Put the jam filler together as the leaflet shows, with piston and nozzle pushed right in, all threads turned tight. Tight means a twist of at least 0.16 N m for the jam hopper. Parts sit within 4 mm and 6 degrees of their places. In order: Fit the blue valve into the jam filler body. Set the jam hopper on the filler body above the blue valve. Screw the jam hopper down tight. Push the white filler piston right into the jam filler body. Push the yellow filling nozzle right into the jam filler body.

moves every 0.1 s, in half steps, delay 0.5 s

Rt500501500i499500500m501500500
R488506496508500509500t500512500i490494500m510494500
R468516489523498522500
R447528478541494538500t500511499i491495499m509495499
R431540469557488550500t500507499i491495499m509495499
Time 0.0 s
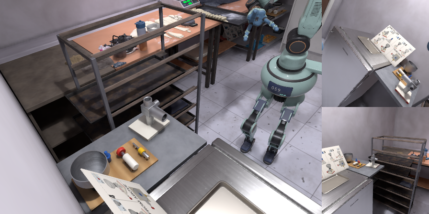C540 R610604512480509402402489518142t500418647i571541647m429541647e686554536

R430550460567482555500t500506500i490495500m510495500
R436556452573476557500t500505500i490494500m510494500
R452562444573472552500t500506500i489494500m511494500
R468570436574466548500t500507500i490494500m510494500
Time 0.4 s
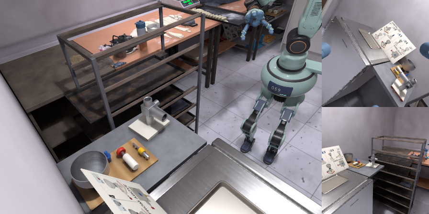C540 R603608510480523405406470513124t500430647i561535647m439535647e685553537

R493572432569468539500t500508500i490494500m510494500
R519570432559472529500t500508500i490494500m510494500
R537566433552472521500t500508500i490494500m510494500
R548566436548472519500t500509500i490494500m510494500
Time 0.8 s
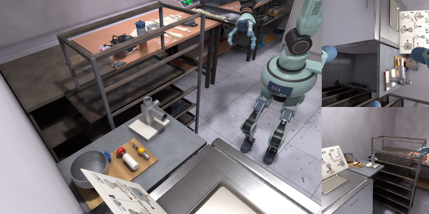C540 R591620501479555419423439478104t500437647i551530647m449529647e683553539

R551562445549462521500t500510500i490494500m510494500
R547554463550450523500t500512500i490494500m510494500
R535538486543448519500t500512500i496497500m504497500
R518516509529454514500t500512500i496497500m504497500
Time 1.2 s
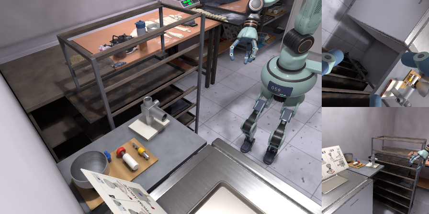C540 R591636488477582447450444434080t500446646i539523647m461523647e683553542

R507502518517470508500t500512500i497498500m503498500
R500498510506488502500t500501500i495497499m505497499
R499500502t500504498i490495497m510495497
Rt500502499i498499499m502499499
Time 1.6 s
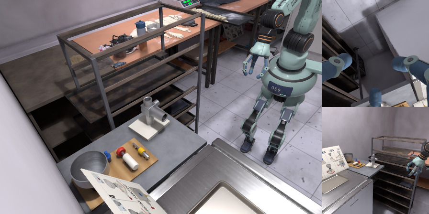C540 R602649478475593473484468407054t500459647i528516647m472516647e680553542

Rt500501500i502501501m499501501
R502496501t500502501
R500486500t500500501i499500500m501500500e502486501
R500474500t500504499i493496498m506496498e500472503
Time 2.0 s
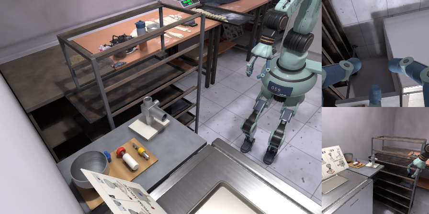C540 R603650480474594477503478403039t500468646i522512646m478512646e680553543

R498462499t500502500i501501500m499501500e500462503
R500454500e502462504
R500452500t500500501e504462505
R500456500e503462502
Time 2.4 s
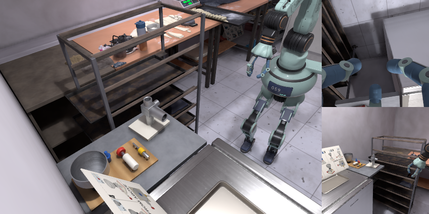C540 R603649481475594478503478403038t500471646i523513646m478513646e680553543

R498460499e502462501
R498464499e500462500
R500462500e500462500
R500458500499500502500e502460501
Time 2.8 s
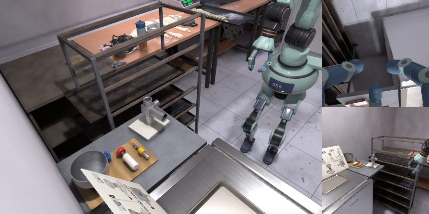C540 R603639481474594477503477403037t500473646i523513646m478513646e680544544

R498458499e502458501
R498460499e498458499
R498460499e498456499
R500460500e498456499
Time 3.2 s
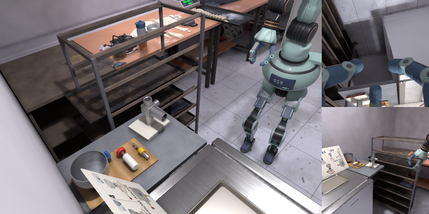C540 R603630480474594477503477403038t500473647i524514646m477514646e680536544

R500462500e498456499
R500462500e497456498
R500464500e495454496
R500474500e492454494
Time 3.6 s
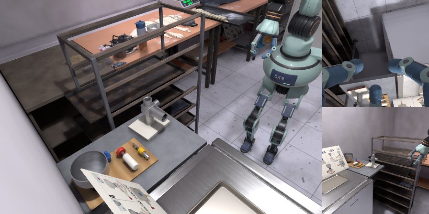C540 R603621480474594477503477403038t500473647i524514646m477514646e680526544

R502488501e492468494
R502500501501500498500
hold
R504496505
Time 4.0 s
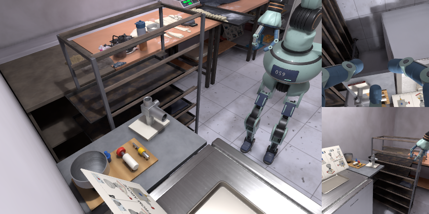C540 R603612480474594477503477403038t500473647i524514646m477514646e680516544

R502494501
hold
B502500500
B507499498
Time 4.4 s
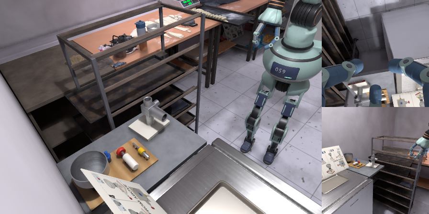C540 R603612480475594478503478403038t500473647i524514646m477514646e678512543

B515498496
B524497494
B532496491
B539494489
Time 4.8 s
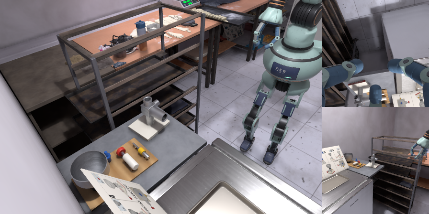C540 R603611480474594477503477403038t500473647i524514646m477514646e678512543

B547493487
B553492486
B559492485
B562491484
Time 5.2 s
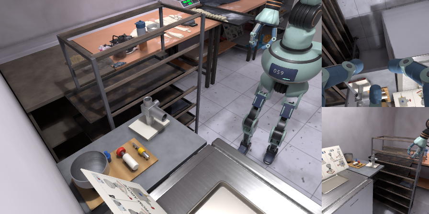C540 R595611475474594478501477403038t500473647i524514646m477514646e672512536

B566490482
B568490481
B569490481
B568490482
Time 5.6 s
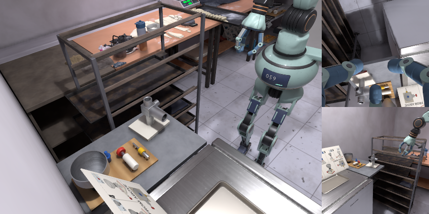C540 R578611465473594479498477403038t500473647i524514646m477514646e659512526

B567490482
B564490483
B560491484
B557492485
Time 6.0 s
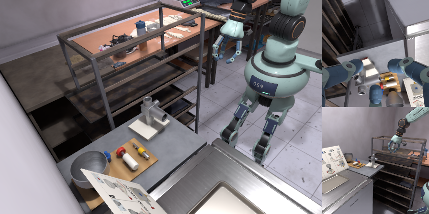C540 R548611449472594480492477403038t500473647i524514646m477514646e630512503

B550493486
B545494488
B537495490
B529496492
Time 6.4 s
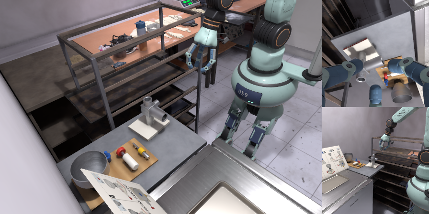C540 R521611438471594482486477404038t500473647i524514646m477514646e607512486

B521497494
B512498497
hold
hold
